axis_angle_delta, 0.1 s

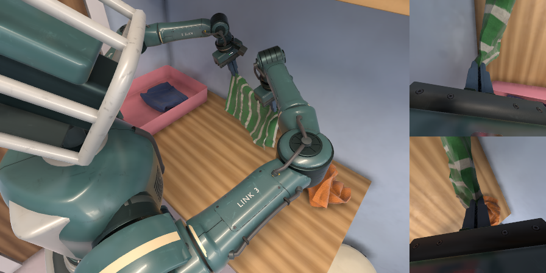R 597 45 1012, 41 1 -91, 91 -7 41, 2. L 617 299 1011, 40 -5 -92, -91 7 -40, 2. Base. Camera 78 -320 1475, 38 58 -72, 85 -53 2

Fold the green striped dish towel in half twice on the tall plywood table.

right position: 2.6 0.3 -0.1; rotation: 0.06 -0.32 0.95 7.9; gripper: 0.0
left position: -0.7 0.2 -0.1; rotation: 0.00 -0.32 0.95 7.9; gripper: 0.0
base: 0.0 0.0 0.0
